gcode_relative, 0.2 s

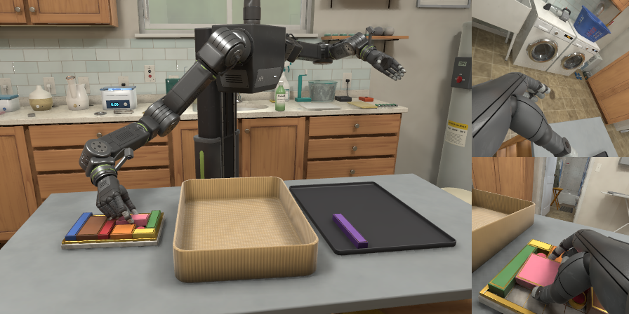R 103 -679 836, 54 21 -81, 57 -80 18, 28, tips 12 12 105, 13 69 106, 5 36 59, -8 35 52, -18 33 48. L 509 195 1155, 41 -85 -33, -78 -52 36, 81, tips 13 10 103, 18 -89 104, 3 -89 105, -11 -90 102, -24 -88 86. Base. Camera 728 -1222 1221, -50 82 -29, 85 52 -1

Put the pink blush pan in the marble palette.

T1 G91 G1 X0.0 Y0.0 Z0.0 A0.0 B0.0 C0.0 S24.5
